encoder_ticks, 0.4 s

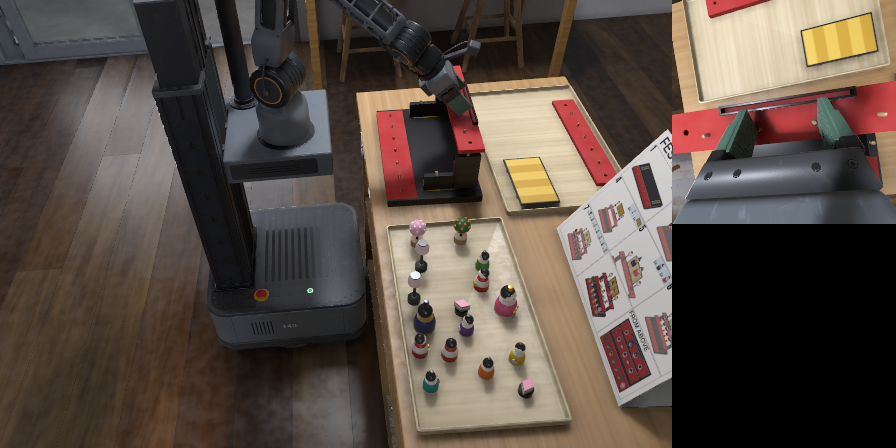R joints 26 1 123 40 24 -56, 487 -157 172, 64 -2 -77, -4 -100 0, 75. Torso joints 349. Base. Camera 170 -1308 962, 0 70 -72, 100 -6 -6
2349,2063,3444,2503,2322,1408,75,349,0,0,2048

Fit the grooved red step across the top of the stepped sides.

2350,2068,3454,2527,2312,1382,67,349,0,0,2048
